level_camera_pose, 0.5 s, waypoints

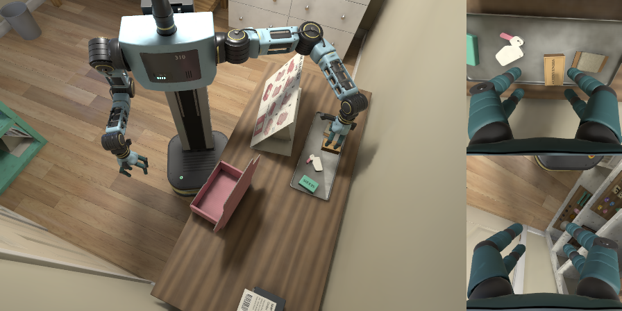R -433 1133 517, 15 98 -11, 99 -13 11, 61, tips 18 -38 131, 19 39 131, -19 38 131, -19 -39 131. L 431 990 605, -1 100 -1, 37 1 93, 65, tips 19 41 131, 19 -41 131, -19 -40 131, -19 41 131. Base. Camera 1113, 0 89 46, 100 0 0
R392783379515598489599487511061t500500500i500500500m500500500r500500500 L608748401499600499537501593065t500500500i500500500m500500500r500500500 B500500500

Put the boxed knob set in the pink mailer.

R392783379515598489599487511060t500499500 L613758405500600500533500594065i500499500
